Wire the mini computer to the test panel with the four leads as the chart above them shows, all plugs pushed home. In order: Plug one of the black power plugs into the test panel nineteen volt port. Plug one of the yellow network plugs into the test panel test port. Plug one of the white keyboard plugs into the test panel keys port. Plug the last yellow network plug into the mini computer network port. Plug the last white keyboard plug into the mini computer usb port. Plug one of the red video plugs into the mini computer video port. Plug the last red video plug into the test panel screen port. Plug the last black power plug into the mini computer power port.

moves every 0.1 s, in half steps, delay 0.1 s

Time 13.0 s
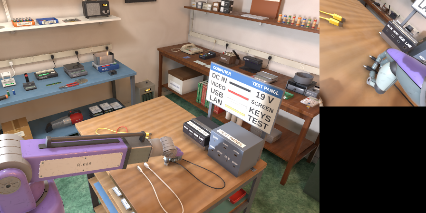C530 R518708467490599506553500585000t517537604i520555602m506534583r492530575l483531566e491651426

Rm500499496r500499496
Rt503520485m500499496r500499496l501499496
Rm500499496r500499496l501500496
Rm500499496r500499496
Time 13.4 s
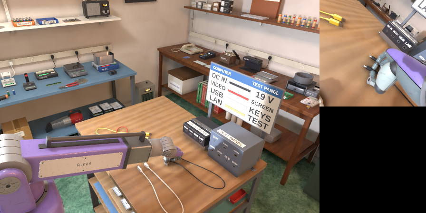C530 R518707467490599506553500585000t517538604i519555603m507533577r492529570l483530561e491651426

R501498498m500499496r500499496l500500498
R501492498m500499496r500500496l500500498
R501484498500502500500
R504470495500506500500m500500497r500500497l500501499
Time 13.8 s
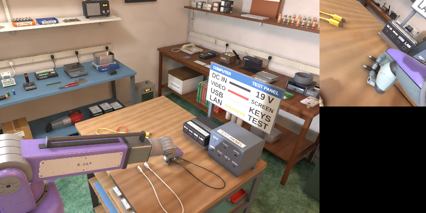C530 R518706467490599506553500585000t517538604i519555603m507532573r492528566l483530557e491650426

R508460492499510502500
R514454486500522504500
R521454481499534508500t503520484m500501498r499501498
R529460473498546510500
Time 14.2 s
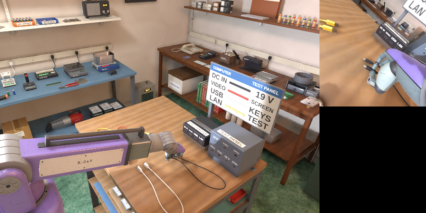C530 R521698465488599508564502577000t517538604i519555603m507532571r492528564l483531557e491643425

R535466469497552512500
R535470467499556513500
R536470465499558513500
R536472465497558512500
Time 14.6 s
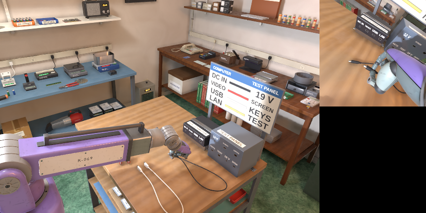C530 R528692459482598513587510548000t517538604i519555603m507533570r492529564l483531556e492637424

R538472466497558512500
R538476466497558512500
R538478466497560512500
R540486467496560514500
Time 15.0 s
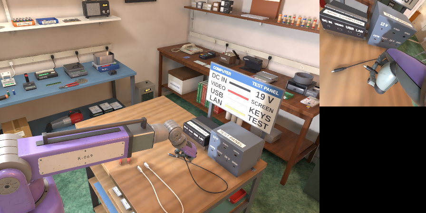C530 R535687453480596519598518510000t517538604i519555603m507533570r492529564l483531556e496631425

R540494467496558514500t504520483i504483486
R544502466499558513500
R544508466497558512500
R543514468496560514500
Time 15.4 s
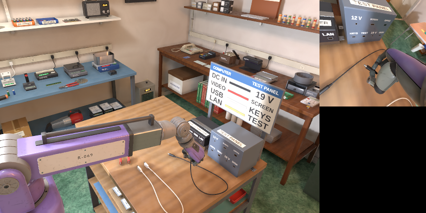C530 R544687447480594526592527471000t518538604i520555603m507533570r492529564l483531556e505630426

R542514467496558514500
R543514468497558512500
R543514468497558512500
R545514475497552512500
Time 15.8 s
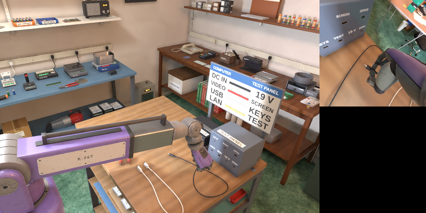C530 R553690441484593532570534437000t519538604i520555603m507533570r492529564l483531556e516632428

R547514485498546510500
R554514501499532508500
R557516515500522506500
R558514528
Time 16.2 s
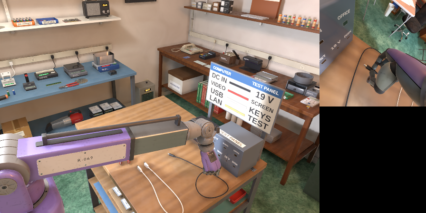C530 R562693440486593535552537423000t519538604i520555603m507533570r492529564l483531556e526633431

R553512533500504500500
R543508531
R532504522
R519500512
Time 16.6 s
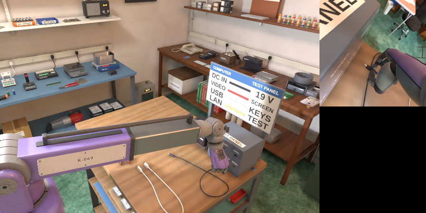C530 R572696447486593535549537421000t519538604i520555603m507533570r492529564l483531556e540636438

R510500506
hold
Rt502520482i504483487
hold
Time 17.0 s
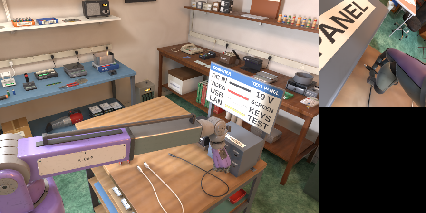C530 R574696448487593535549537421000t518538604i519555603m507533570r492529564l483531556e541636439

hold
hold
hold
R496496498
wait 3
R506498502500496500500
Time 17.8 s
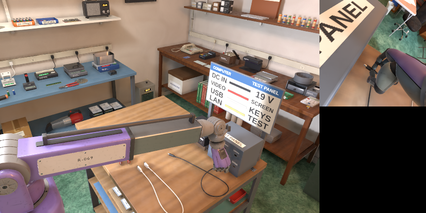C530 R573696448487593535549537421000t518538604i519555603m507533570r492529564l483531556e541636439

R512498507501492498500
R518496514503490499500
R520496515503490499500
R517496511503492499500
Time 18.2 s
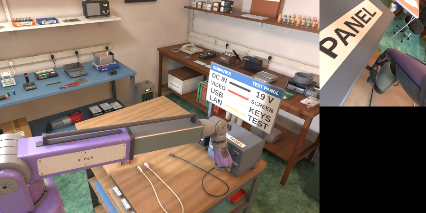C530 R576696450485592535553538424000t518538604i519555603m507533570r492529564l483531556e542636440

R512498507
R508496506
R507498505
R507498505
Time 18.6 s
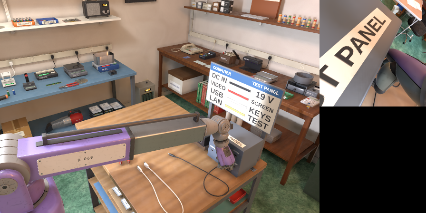C530 R578695452485592536555538426000t518538604i519556603m507533570r492529564l483531556e545636442

R508498506
R507498505
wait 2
R506500507t505522479i505480485
R510500508t505523478
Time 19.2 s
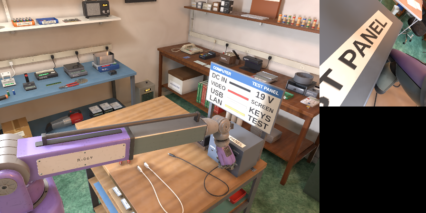C530 R579695452485592536555538426000t517539604i519556604m507533570r492529564l483531556e546636442

R511500511i505480484
R514500514
R515500515t505522481i506479480
R514500514
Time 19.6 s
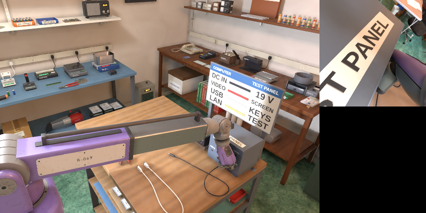C530 R580695453485592536555538426000t516539604i519556604m507533570r492529564l483531556e548636443

hold
hold
hold
R503500503t503512492i503488491r500500499
R496500498t501500500i500499500r500500499
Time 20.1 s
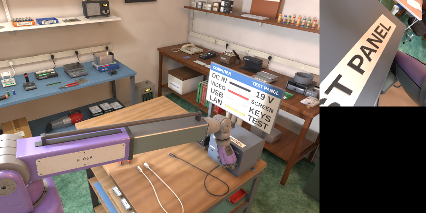C530 R581695453485592536555538425000t515539604i519556604m507533570r492529564l483531556e547636443

R494500498t500499500i500501500r499500500
Rr499500500
Rt499499499i500501500r500500499
Rr500500499
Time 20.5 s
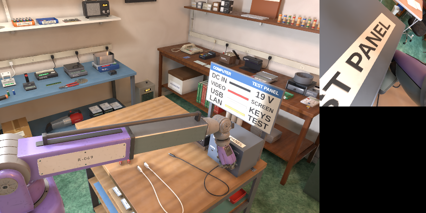C530 R580695453485592536555538426000t516537605i519558604m507533570r491529564l483531557e547636443

Rt499495500i499504501m500500501r500500501l500500501
Rt501491499i499509501m500500503r500501505l500501504
Rt502490501i498511501m500502511r500501506l500500506
Rt502496500i499506501m500501507l500500510
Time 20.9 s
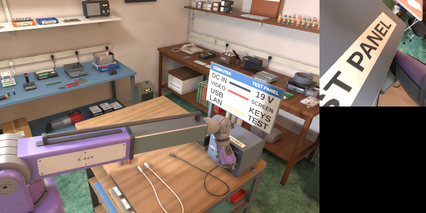C530 R580696453485592536555538426006t516529604i518566605m507533573r492529568l482532560e547636443

Ri500501500m500503511r500500506l500500506
R499496497r500500505
R498492495m499502507r500500504l501500504
R496484490r500501503l500501504
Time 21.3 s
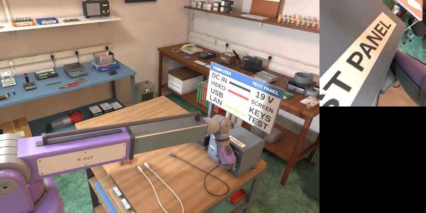C530 R580695453485592536555538426008t517528604i518567605m507535584r492530575l482531566e547636443

R492476484
R486468477m500501501r499501501l500501502
R477460471500498500500m500501501r499501501l500501502
R465456475499492497500
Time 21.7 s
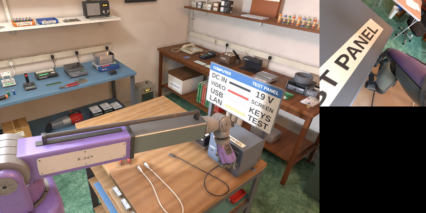C530 R578690449485592536556538426008t517528604i518567605m506536586r491531578l482532570e544631439

R455460483500482496500
R446472499501466492500
R443484513501452487500
R439492527502440486500
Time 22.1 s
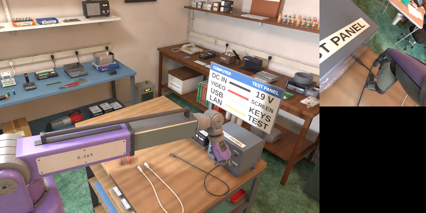C530 R569684448483593533568535436008t517528604i518567605m506536586r491531578l482533570e535627436

R438498535500434485500
R436504539501430483500t501500500
R436506539502428484500
R439508537502428484500
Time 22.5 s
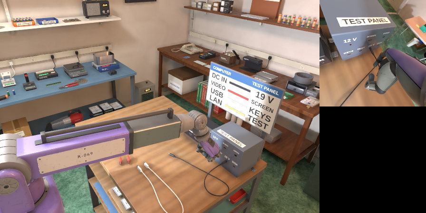C530 R555685456480595523595525479008t518528604i518567605m506536586r491531578l482533570e516629434

R439508537503428482500
R439512537503430482500
R439514537502430484500
R439518537502428484500
